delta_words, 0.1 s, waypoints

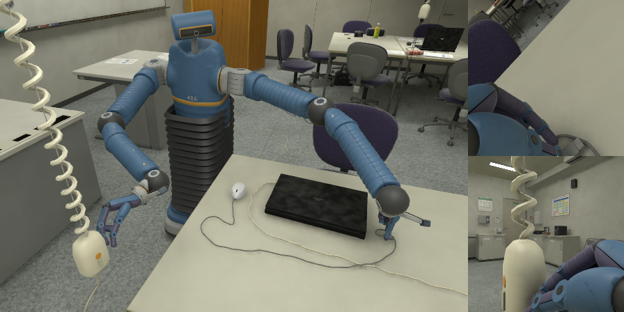R -340 653 627, -7 53 -84, -85 -48 -23, 0, tips 16 32 144, 16 51 143, 6 34 81, -9 32 70. L 538 758 782, 8 100 2, -46 5 -88, 13, tips 16 -20 144, 15 -60 142, 6 -35 79, -9 -32 70. Camera 1525, 1 51 86, 100 -1 0

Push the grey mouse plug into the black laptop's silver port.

R right 0 tipaway 0t500499499i500500500m500500500r500500500 L right 1 down 13 near 1 tipaway 0 close 1t499499500i500498501m500502500r500500501
